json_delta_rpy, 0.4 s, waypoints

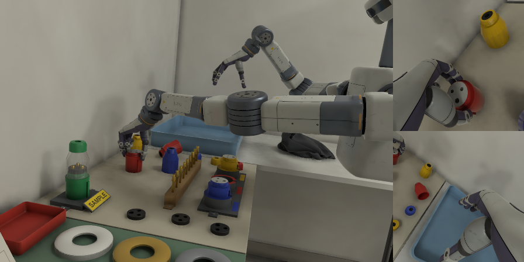R 501 -391 1085, 0 0 -100, 100 0 0, 96, tips 15 -12 123, 21 106 124, 4 106 125, -13 107 122, -28 104 102. L 763 -73 837, 0 1 -100, -94 34 0, 55, tips 15 -11 124, 24 -81 125, 6 -81 126, -10 -40 66, -21 -39 59. Camera 374 938 1171, 17 -96 -21, -98 -20 9

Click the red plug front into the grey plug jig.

{"right": {"position": {"x": 0.2, "y": 0.0, "z": -0.1}}, "left": {"position": {"x": -0.1, "y": -0.1, "z": -0.6}, "grip": 0.37, "thumb": {"thumb_x": 5.9, "thumb_y": -54.8, "thumb_z": -20.9}, "index": {"index_x": -2.1, "index_y": 26.1, "index_z": -6.1}, "middle": {"middle_x": -1.0, "middle_y": 25.1, "middle_z": -9.1}, "ring": {"ring_x": 0.0, "ring_y": 0.0, "ring_z": -4.0}, "little": {"little_x": 1.1, "little_y": -1.2, "little_z": -3.4}}}
